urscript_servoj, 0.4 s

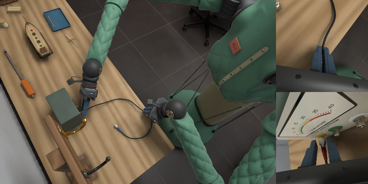R joints 74 40 -92 100 -103 26 54, 841 1 39, 37 71 -60, 26 -70 -67, 23. L joints 26 39 -46 139 -143 89 25, 545 66 38, 39 -36 -85, -68 -73 0, 4. Torso joints 623. Camera 764 326 897, -22 -39 -90, -96 26 12
servoj([1.2845, 0.6944, -1.6059, 1.7405, -1.7991, 0.4614, 0.9458]) # right
rq_move(202) # right
servoj([0.4496, 0.6765, -0.8040, 2.4256, -2.4886, 1.5495, 0.4356]) # left
rq_move(246) # left
set_torso([0.623])

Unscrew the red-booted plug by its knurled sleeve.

servoj([1.1559, 0.7117, -1.4866, 1.6933, -1.3681, 0.3559, 0.5960]) # right
rq_move(248) # right
servoj([0.4492, 0.6766, -0.8043, 2.4259, -2.4895, 1.5495, 0.4359]) # left
rq_move(255) # left
